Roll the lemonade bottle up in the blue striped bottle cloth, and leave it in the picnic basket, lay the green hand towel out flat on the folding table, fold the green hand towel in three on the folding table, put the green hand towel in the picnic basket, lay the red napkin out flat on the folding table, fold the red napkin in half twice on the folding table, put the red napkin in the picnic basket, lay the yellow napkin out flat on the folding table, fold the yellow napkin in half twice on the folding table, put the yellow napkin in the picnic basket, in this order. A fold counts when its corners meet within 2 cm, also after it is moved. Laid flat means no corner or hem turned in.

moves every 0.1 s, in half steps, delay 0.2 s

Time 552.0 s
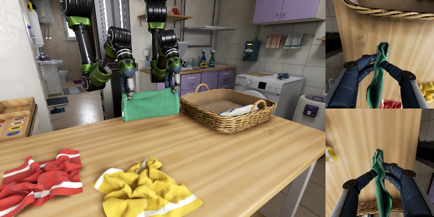C521 R467557421498600505450495586002t500491645i512510647m488510647e409554478 L515558448497600504550505414000t500507644i512490646m488490646e495554528

R498446502e502450498 L498448502e500450498
R498432502e505442495 L498434502e501442492
R498430502e507442495 L500430502e503440491
R500434502e505442495 L500434502e501442494
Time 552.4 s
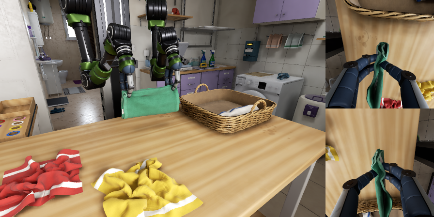C521 R467553421498600505450495586002t500491645i512510647m488510647e409550478 L515553448497600504550505414000t500507644i512490646m488490646e495550528

R500440502e502442498 L500440502e501442496
R498446502e498444500 L498446502e500444502
R498456502e493446505 L498456502e499444508
hold
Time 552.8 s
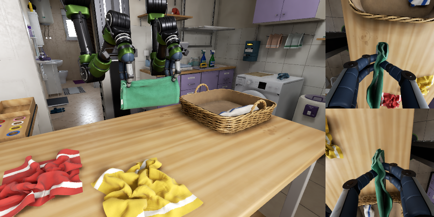C521 R467543421498600505450495586002t500491645i512510647m488510647e410541477 L515543448497600504550505414000t500507644i512490646m488490646e495541527

hold
hold
L500496502
hold
